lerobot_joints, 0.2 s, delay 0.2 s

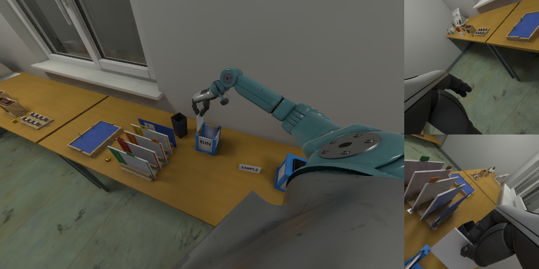R joints 40 56 -24 86 78 -63 -26, 545 -382 219, 7 4 -100, 83 55 8, 0, tips 16 40 124, 21 52 125, 4 52 125. L joints 20 42 5 129 31 -105 35, 438 374 273, 0 0 -100, -95 -31 0, 96, tips 15 12 123, 21 -106 124, 4 -106 125. Torso joints 339. Base. Head -39 47. Camera 119 -50 655, 53 -43 -73, -63 -78 0
{"right_j1.pos": 39.6, "right_j2.pos": 55.8, "right_j3.pos": -23.9, "right_j4.pos": 86.0, "right_j5.pos": 77.7, "right_j6.pos": -63.3, "right_j7.pos": -26.0, "right_grip.pos": 0, "right_thumb_x.pos": 15.6, "right_thumb_y.pos": 40.2, "right_thumb_z.pos": 123.5, "right_index_x.pos": 20.8, "right_index_y.pos": 52.4, "right_index_z.pos": 124.8, "right_middle_x.pos": 3.9, "right_middle_y.pos": 51.9, "right_middle_z.pos": 125.2, "left_j1.pos": 19.5, "left_j2.pos": 42.1, "left_j3.pos": 4.7, "left_j4.pos": 129.1, "left_j5.pos": 31.2, "left_j6.pos": -104.6, "left_j7.pos": 34.8, "left_grip.pos": 100, "left_thumb_x.pos": 15.2, "left_thumb_y.pos": 12.0, "left_thumb_z.pos": 123.1, "left_index_x.pos": 21.2, "left_index_y.pos": -105.6, "left_index_z.pos": 124.2, "left_middle_x.pos": 4.1, "left_middle_y.pos": -106.2, "left_middle_z.pos": 125.3, "t1.pos": 339.1, "forward.pos": 0.0, "left.pos": 0.0, "turn_left.pos": 0.0, "pan.pos": -39.0, "tilt.pos": 47.0}

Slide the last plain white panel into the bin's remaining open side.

{"right_j1.pos": 39.3, "right_j2.pos": 55.4, "right_j3.pos": -24.0, "right_j4.pos": 85.2, "right_j5.pos": 78.0, "right_j6.pos": -62.9, "right_j7.pos": -27.3, "right_grip.pos": 0, "right_thumb_x.pos": 20.9, "right_thumb_y.pos": 80.2, "right_thumb_z.pos": 99.5, "right_index_x.pos": 19.1, "right_index_y.pos": 25.7, "right_index_z.pos": 109.1, "right_middle_x.pos": 5.2, "right_middle_y.pos": 34.6, "right_middle_z.pos": 114.4, "left_j1.pos": 19.5, "left_j2.pos": 42.1, "left_j3.pos": 4.7, "left_j4.pos": 129.1, "left_j5.pos": 31.2, "left_j6.pos": -104.6, "left_j7.pos": 34.8, "left_grip.pos": 100, "left_thumb_x.pos": 15.2, "left_thumb_y.pos": 11.9, "left_thumb_z.pos": 123.1, "left_index_x.pos": 21.2, "left_index_y.pos": -105.6, "left_index_z.pos": 124.3, "left_middle_x.pos": 4.1, "left_middle_y.pos": -106.2, "left_middle_z.pos": 125.3, "t1.pos": 339.1, "forward.pos": 0.0, "left.pos": 0.0, "turn_left.pos": 0.0, "pan.pos": -38.9, "tilt.pos": 47.0}
